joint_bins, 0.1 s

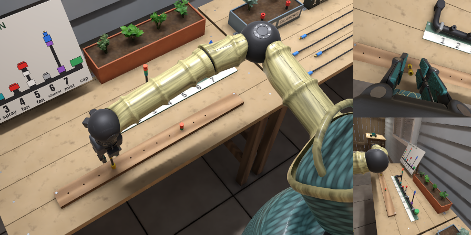R joints 101 1 82 99 84 81 -88, 620 287 108, 25 3 -97, 13 -99 0, 32. Torso joints 565. Camera -13 351 1159, 51 -25 -82, -44 -90 0

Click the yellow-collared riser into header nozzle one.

128 128 128 128 128 128 128 72 128
